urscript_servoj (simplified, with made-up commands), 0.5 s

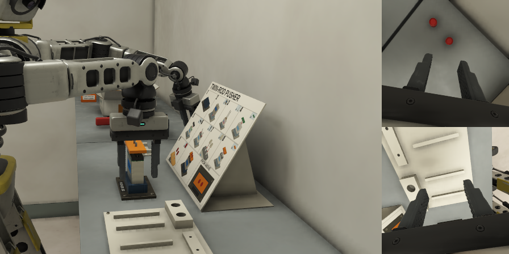R joints 112 86 -110 126 -88 91 -50, 322 -349 142, 0 0 -100, -100 1 0, 54. L joints 93 39 -107 67 -99 66 -120, 616 324 87, 30 16 -94, 47 -88 0, 40. Torso joints 433. Base. Camera 193 -1206 436, 26 94 -22, 97 -26 3
right: servoj([1.9529, 1.5072, -1.9123, 2.2040, -1.5279, 1.5861, -0.8721])
right: rq_move(129)
left: servoj([1.6234, 0.6873, -1.8637, 1.1630, -1.7323, 1.1594, -2.1025])
left: rq_move(162)
set_torso([0.433])
set_base([0.000, 0.000, 0.0000])

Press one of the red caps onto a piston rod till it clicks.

right: servoj([1.9526, 1.5069, -1.9124, 2.2032, -1.5275, 1.5859, -0.8726])
left: servoj([1.5355, 0.6305, -1.8529, 1.0058, -1.7319, 1.0337, -2.2684])
set_base([0.000, 0.000, 0.0002])
